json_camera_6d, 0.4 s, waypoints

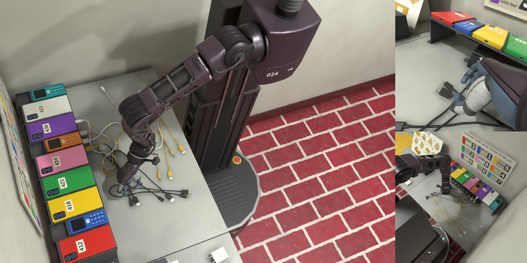R -229 210 1511, 13 79 60, -82 43 -39, 13, tips 14 22 91, 14 57 92, 5 37 62, -8 34 55, -18 33 50. Base. Camera 1450, 12 -52 -84
{"arm": {"position": [-0.229, 0.210, 1.511], "rotation": [0.563, 0.442, -0.699, -0.817, 0.428, -0.387], "gripper": 0.013, "thumb": [0.014, 0.022, 0.091], "index": [0.014, 0.057, 0.092], "middle": [0.005, 0.037, 0.062], "ring": [-0.008, 0.034, 0.055], "little": [-0.018, 0.033, 0.050]}, "base": [0.000, 0.000, 0.000]}

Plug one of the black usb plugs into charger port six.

{"arm": {"position": [-0.215, 0.238, 1.525], "rotation": [0.417, 0.657, -0.628, -0.908, 0.270, -0.320], "gripper": 0.014, "thumb": [0.014, 0.022, 0.090], "index": [0.014, 0.057, 0.092], "middle": [0.005, 0.037, 0.062], "ring": [-0.008, 0.034, 0.056], "little": [-0.017, 0.033, 0.050]}, "base": [0.000, 0.000, 0.000]}
